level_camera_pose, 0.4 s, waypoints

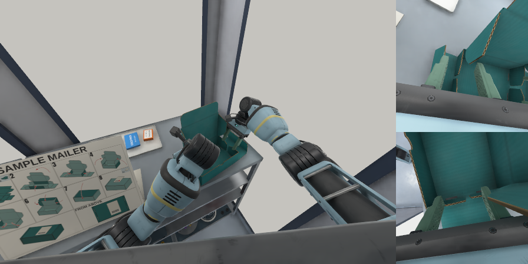R 159 516 491, -34 92 -20, -56 -3 83, 65. L -50 430 359, -28 74 61, 82 -14 56, 46. Base. Head -5 42. Camera 599, 0 67 74, 100 0 0
R540629373466592480444497583065 L488607340472574561582486556046 B500500500 E500500

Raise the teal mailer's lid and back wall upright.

R540633372466592479444499583066 L479614331496579561577463552046
